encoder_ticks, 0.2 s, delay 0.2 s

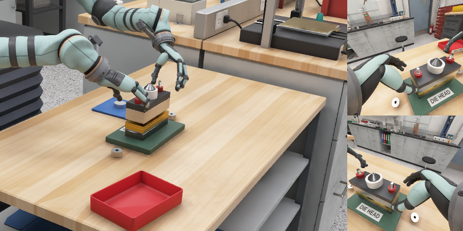R joints 45 33 -35 77 67 -54 58, 609 -107 126, 0 58 -82, 100 0 0, 62, tips 13 2 104, 18 76 105, 3 77 105. L joints 43 21 -25 75 59 -63 57, 611 64 127, 0 -58 -82, -100 1 0, 59, tips 13 -7 105, 18 -81 106, 4 -76 106. Torso joints 309. Base. Camera 1242 -1230 619, -39 84 -38, 89 45 8
2561,2420,1650,2923,2815,1431,2712,62,13,2,104,18,76,105,3,77,105,2542,2281,1768,2899,2724,1336,2692,59,13,-7,105,18,-81,106,4,-76,106,309,0,0,2048

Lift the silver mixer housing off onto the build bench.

2556,2360,1630,2857,2760,1489,2688,36,13,12,104,18,67,105,4,69,105,2538,2233,1746,2827,2671,1413,2658,52,13,-6,105,18,-76,105,4,-67,106,309,0,0,2048
